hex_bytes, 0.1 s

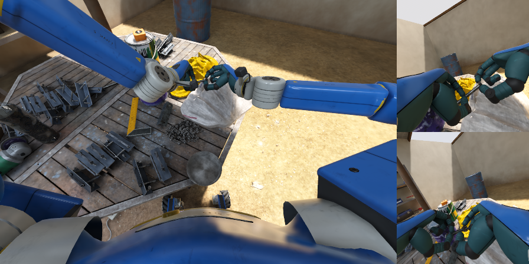R 18 333 421, -89 44 15, 16 -2 99, 11, tips 17 29 107, 17 65 108, 6 43 74. L -16 355 433, 42 86 29, 4 31 -95, 0, tips 18 -37 106, 19 -53 109, 7 -46 62. Camera 635, 0 85 53, 100 0 0

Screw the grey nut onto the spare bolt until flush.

814806805804805568E49800800800800800800800800800800800800800800800FFF800800800800800800800800800
